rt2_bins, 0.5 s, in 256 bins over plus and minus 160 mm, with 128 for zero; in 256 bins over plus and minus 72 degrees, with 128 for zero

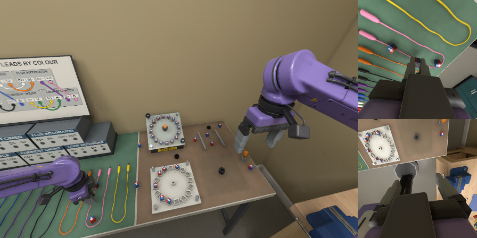R 359 -289 342, 0 0 -100, 0 -100 0, 94. L 447 286 49, 0 1 -100, -95 -32 -1, 15. Base. Camera 134 -16 653, 77 -16 -62, -20 -98 0

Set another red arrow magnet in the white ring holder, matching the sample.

0 128 128 128 128 128 128 0 121 34 136 128 128 78 255 128 128 128
